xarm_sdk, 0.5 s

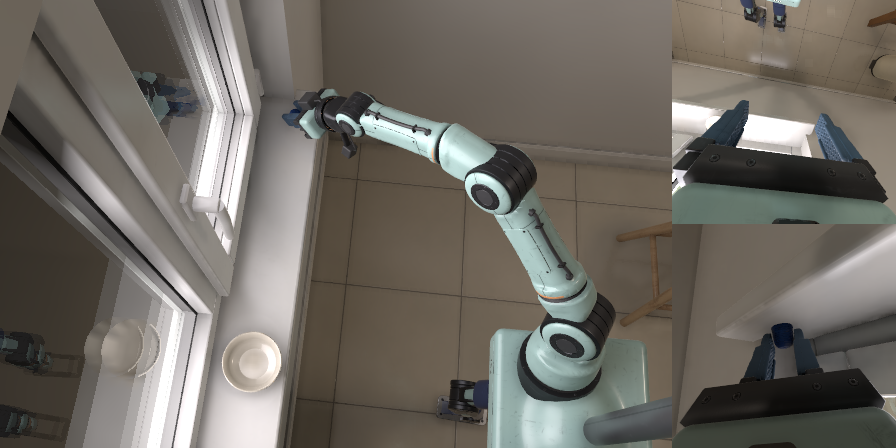R 543 -575 1003, 61 -35 -71, 50 87 0, 29. L 312 173 1269, 0 0 -100, 0 100 0, 94. Camera 380 107 2220, 4 -34 -94, -99 -11 0
right.set_servo_cartesian([542.6, -575.0, 1003.1, -179.9, 45.0, 150.1])
right.set_gripper_position(260)
left.set_servo_cartesian([311.7, 173.5, 1268.8, 180.0, 0.2, 179.9])
left.set_gripper_position(850)

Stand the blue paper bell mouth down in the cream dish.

right.set_servo_cartesian([542.5, -564.9, 1015.1, -179.9, 44.9, 150.1])
right.set_gripper_position(233)
left.set_servo_cartesian([311.8, 173.2, 1269.1, 180.0, 0.2, 179.9])
